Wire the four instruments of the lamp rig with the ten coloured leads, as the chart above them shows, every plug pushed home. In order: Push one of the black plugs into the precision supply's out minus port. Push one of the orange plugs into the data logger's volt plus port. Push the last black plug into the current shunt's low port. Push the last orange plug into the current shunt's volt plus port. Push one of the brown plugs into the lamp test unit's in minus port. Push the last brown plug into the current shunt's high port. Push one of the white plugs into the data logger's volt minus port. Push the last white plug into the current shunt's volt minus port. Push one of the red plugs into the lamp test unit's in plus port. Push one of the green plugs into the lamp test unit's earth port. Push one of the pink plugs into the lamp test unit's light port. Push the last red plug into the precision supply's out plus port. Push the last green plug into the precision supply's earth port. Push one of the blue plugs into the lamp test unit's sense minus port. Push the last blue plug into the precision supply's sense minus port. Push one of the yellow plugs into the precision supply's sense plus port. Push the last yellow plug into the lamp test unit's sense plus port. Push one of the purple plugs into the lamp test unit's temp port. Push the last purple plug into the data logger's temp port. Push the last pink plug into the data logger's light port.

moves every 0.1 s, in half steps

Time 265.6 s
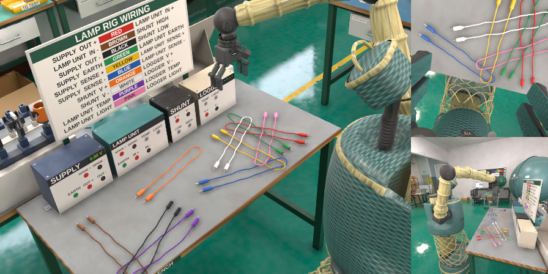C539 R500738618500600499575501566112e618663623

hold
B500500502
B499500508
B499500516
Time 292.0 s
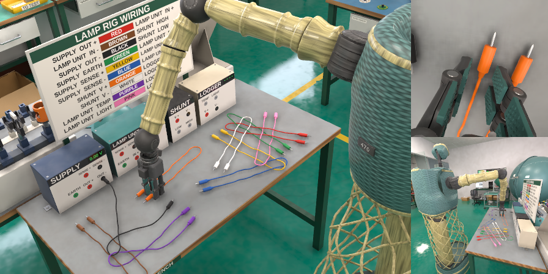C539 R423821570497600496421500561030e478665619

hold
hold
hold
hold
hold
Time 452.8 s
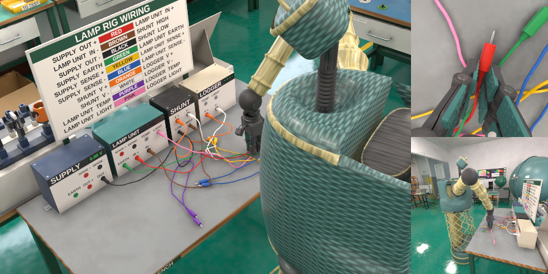C539 R518817619504600502541500409013e589673657

R456466476500540497500
R443476471500558497500
R431480466500570497500e432498500
R424486461500572497500e426504500
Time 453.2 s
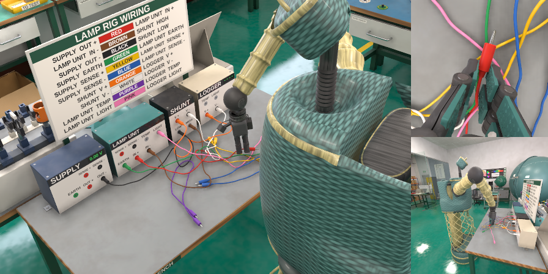C539 R506812613508600500498500400013e578671656

R421490458501572499500e421504497
R420492457500574500500e420504492
R420492457497574500500e427506491
R421494458497572500500e431508490
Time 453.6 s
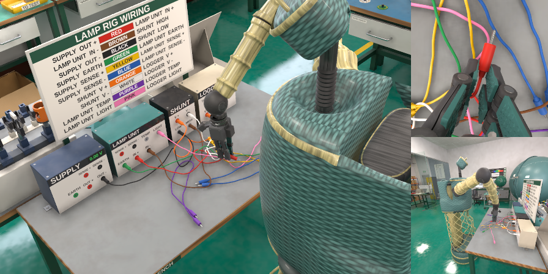C539 R489810604508600495446500416013e560671655

R424496461499574499500e435506489
R427496462497574500500e438506486
R427494462497574500500e444504486
R428496463497574500500e445504485
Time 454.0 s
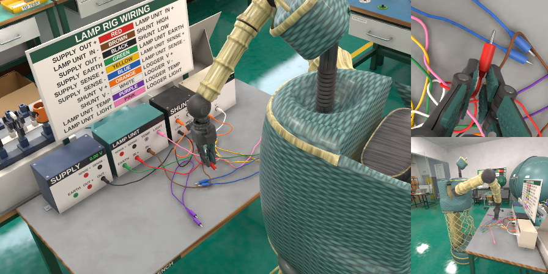C539 R473809595506599489410501457013e546672652

R429498465497576500500e447502484
R428496463496576501500
R429498465496574501500
R429498465497574503500e447490475
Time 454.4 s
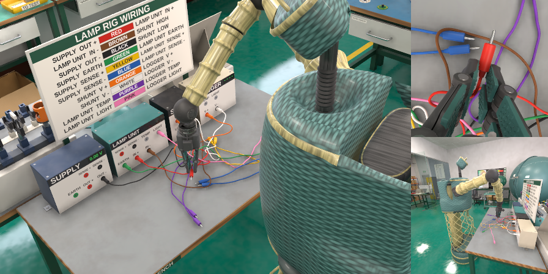C539 R457808588499599485401500512013e533672647

R429496465497576503500e442492469
R431496463497576503500e441486465
R429498465497574503500e435482459
R429498465498574504500e431478452
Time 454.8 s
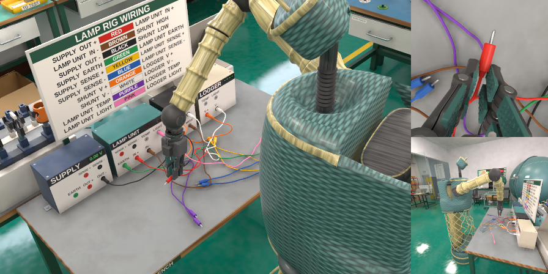C539 R442808580489599487423500563013e520669639

R428498463498576504500e429476446
R428498463498576504500e428478439
R427498462498574504500e425478433
R424498461498574504500e424482429
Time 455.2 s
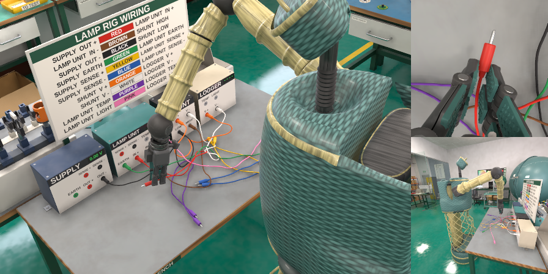C539 R426808572482598494468500595013e504664627

R421496458498574504500e425486425
R420498457501574504500e427494423
R418498456501572504500e427502421
R417500457501572504500e430504418
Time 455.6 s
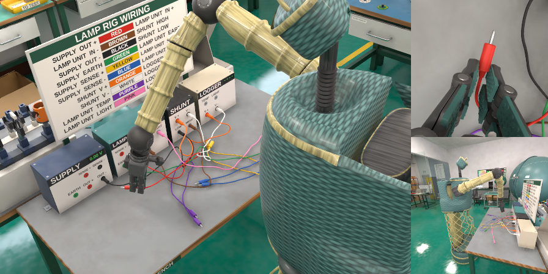C539 R408808563479598505522500598013e488663610

R414502460501572504500e433514418
R414506465503572506500e435522421
R416510471503570506500e441528424
R421514483501552504500e450538440
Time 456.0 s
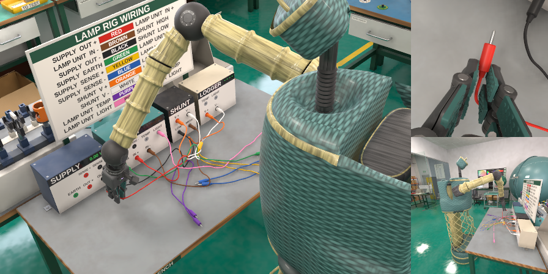C539 R390809556482597516567500574013e474668594

R431520496501528501500e465546465
R447520508501512501500e478542485
R466520513e486534494
R483510511
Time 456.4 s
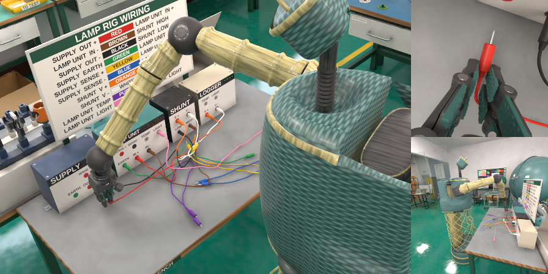C539 R380814558484597518573499568013e468677589

R496504504
hold
R500500500
hold
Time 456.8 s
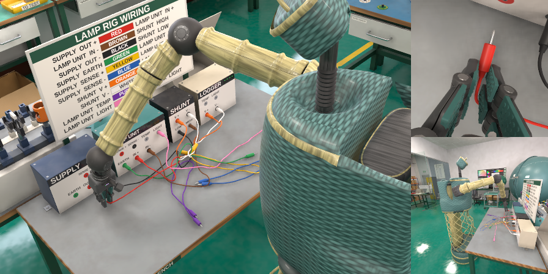C539 R380814558483597518573500568013e468678589

hold
hold
hold
R485498514497504500500
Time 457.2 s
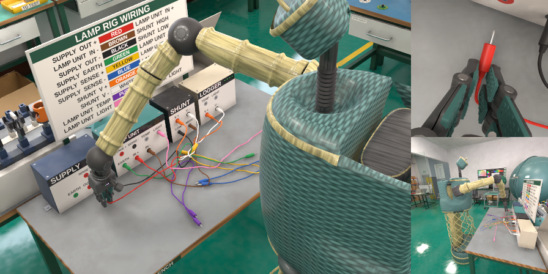C539 R380814558483597518573500568013e468678589

R472498526496506498500
R472498526
R479500519
R484498515
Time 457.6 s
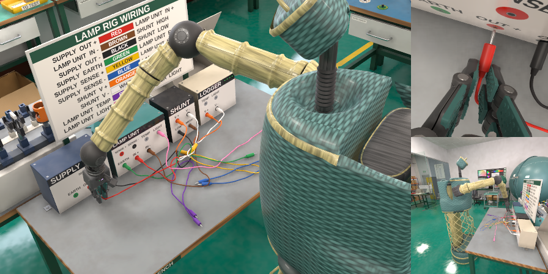C539 R374813564485597517575500566013e468681591

R487498512500500500500
R484500515e500518508
R482500519
R484500518
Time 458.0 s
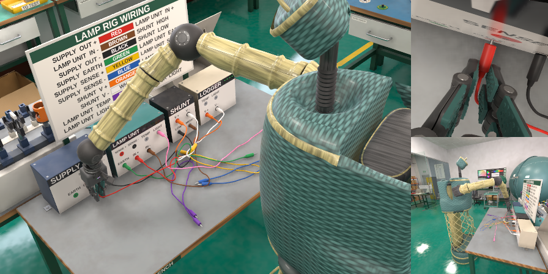C539 R372813566486598516575500567013e468684592

R485500516
hold
hold
R494500505
R496500504
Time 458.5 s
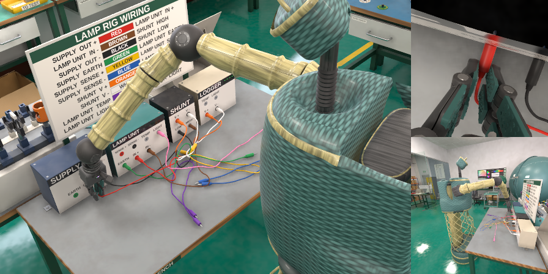C539 R371813567486598516575500566013e468685593

hold
hold
R499498501
R501498499
hold
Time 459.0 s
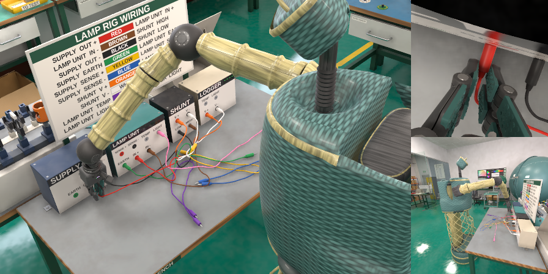C539 R371814567485598516575500567013e468684592

hold
R501498499501500501511
hold
hold
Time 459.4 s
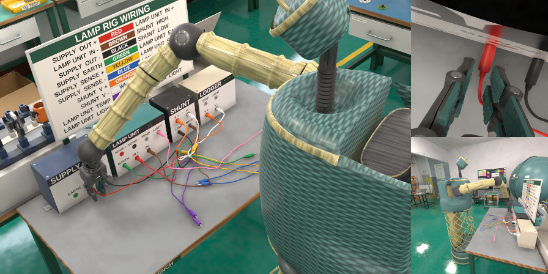C539 R371813567484597517574500567024e468684592

hold
R501502499
hold
hold
hold
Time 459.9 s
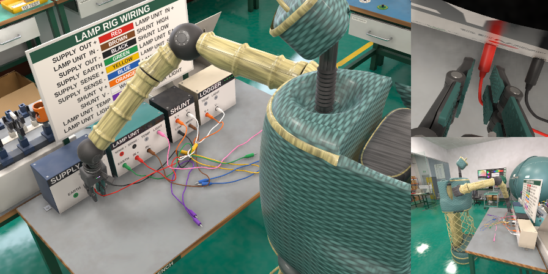C539 R372813567484597517575500567024e468684592

R506478497
R514454501499498499500e515466513
R531442504499482499500e533454535
R552446509499462499507e547450554
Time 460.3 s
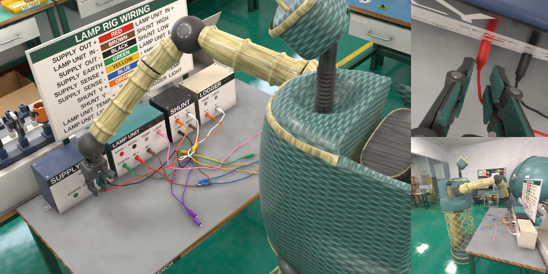C539 R374806567484597516571500571024e472677595

R569458516499442496500e561458572
R575474523499430496500e569472584
R582490527497426494500e573492591
R585498530497424494500e575502591
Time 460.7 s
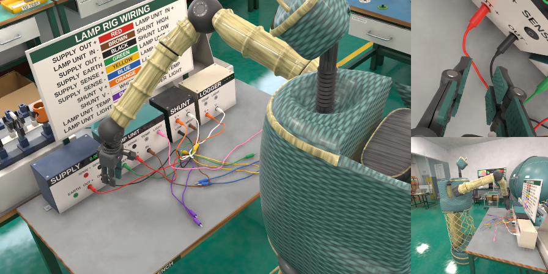C539 R390800571480598507530500595031e485670612

R587504529499424496500e576510585
R585506528499424496500e576516580
R585508528500424494500e575522575
R582506527500424494500e575522570
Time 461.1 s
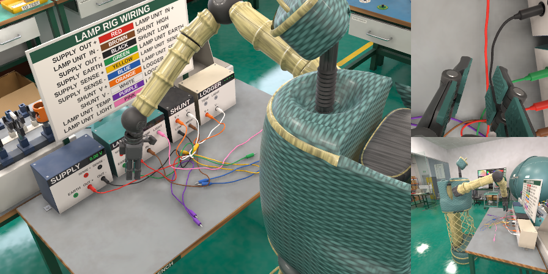C539 R408801577482598496474499597031e502673629

R581506526500424494500e570524561
R578506526502424496500e570522555
R575506526502422496500e567522550
R575506526502422496500e561524542
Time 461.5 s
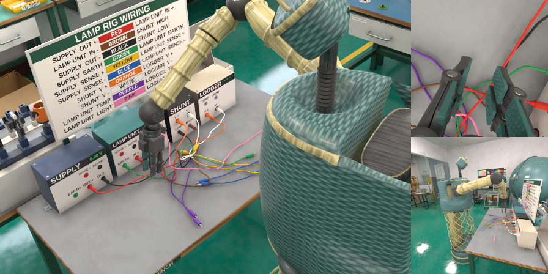C539 R425802583489599489425499567031e516677640

R574504524502424496500e559518538
R575504526503424497500e558512534
R575506526503422497500e554512529
R574506527503422497500e554506526
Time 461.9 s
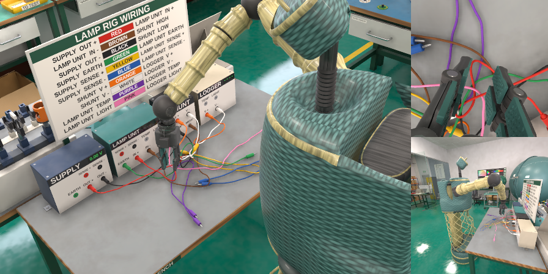C539 R442803589498599487401500515031e529681648

R573506526504424499500e551506523
R574504524503424500500e552506521
R575504526503422500500e552500518
R577504527503422500500e553502516
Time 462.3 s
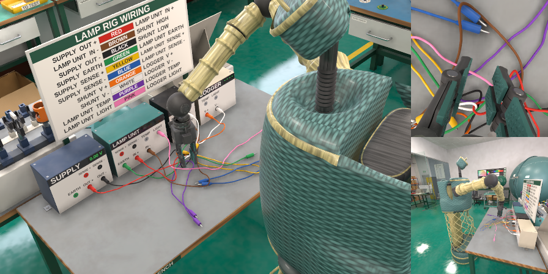C539 R458804594504599490409499459031e541681653

R580506527503424500500e559500517
R580506527503426500500e560498515
R582504527503424500500e565498514
R584504529501424501500e572498513
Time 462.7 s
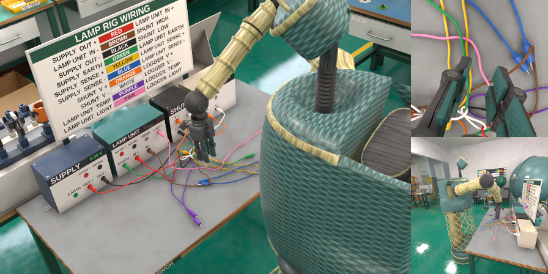C539 R475805600507600495446500416031e555681656

R587506529501426501500e580500513
R587508529501426501500e583502511
R582510527501428501500e583506508
R577510524501432501500e585506506
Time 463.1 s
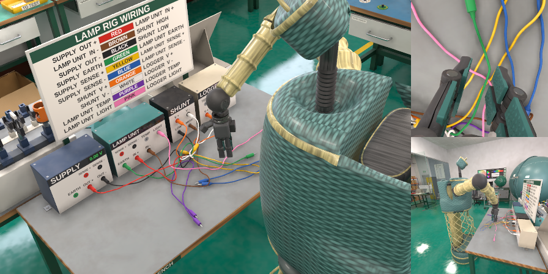C539 R494807607506600500498500400031e574682659

R566512521500444500500e575510505
R553514516500460500500e555508501
R536518513500480500500e535508500
R522518507e520512501
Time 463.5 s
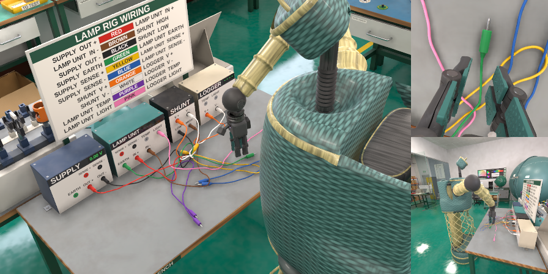C539 R505810611504600501529500404031e587684659

R510512502
hold
hold
hold
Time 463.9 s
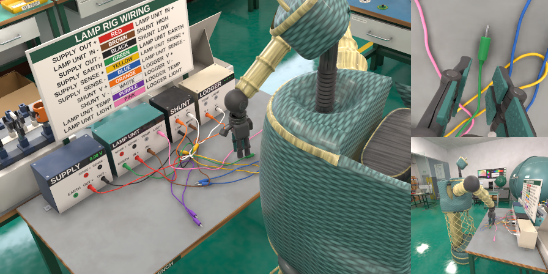C539 R507812611505600501529500404031e588685660

R503514500500486500493
R506530500500476500500
R506536500501482499500
R503530500
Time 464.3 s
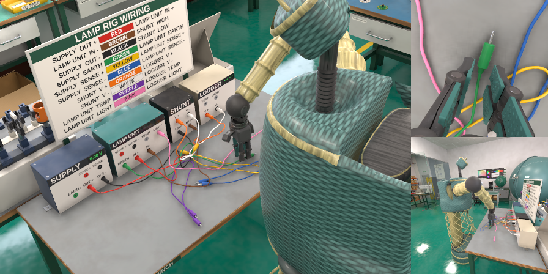C539 R508818611505600503540500408024e585686660

R500520500
R501512499e503512503
hold
hold
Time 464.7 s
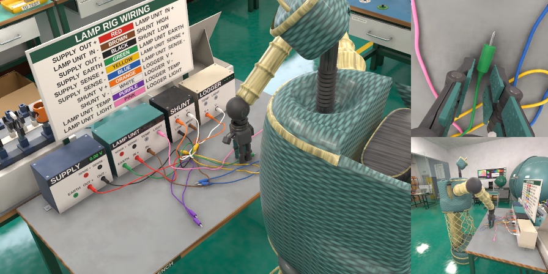C539 R508820611505600502540500408024e584688660

R500502500500500500500
hold
R500502500500500500477
hold
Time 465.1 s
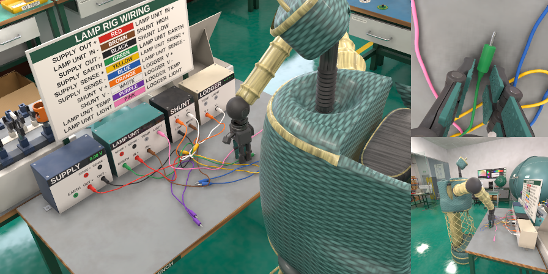C539 R508820611505600502540500408017e585688660

hold
hold
hold
hold
R499478499
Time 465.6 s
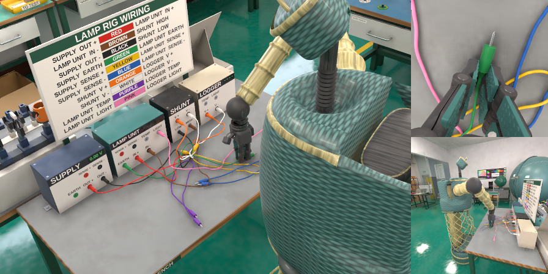C539 R508820611505600502540500408013e584688660

R495452494500502500500
R485430484500512500500e509470492
R473420471501524499500e497466494
R459424456501544499500e466466493
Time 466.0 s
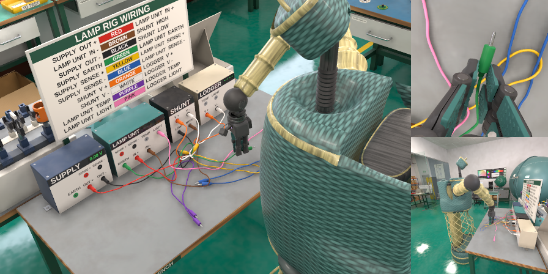C539 R505807608505600502532501405013e587682659

R446436441500562500500e439466493
R436454434500570500500e417472492
R432468429500570500500e403480489
R429478432499572501500e403486486
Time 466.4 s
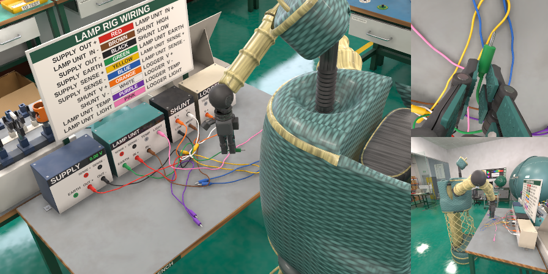C539 R492796595506600500483501401013e570676657

R428484433499574501500e409490486
R426490437499574501500e407494482
R425494442499574501500e410496479
R422496444499574501500e413498477
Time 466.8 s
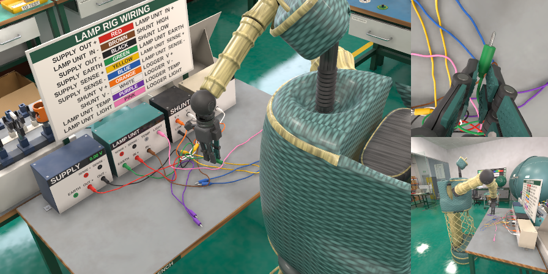C539 R477793582505600497434501425013e549673653

R422500447500574503500e412504472
R419504450500574503500e416502471
R417504454500574503500e418504467
R415506458499574501500e422504466
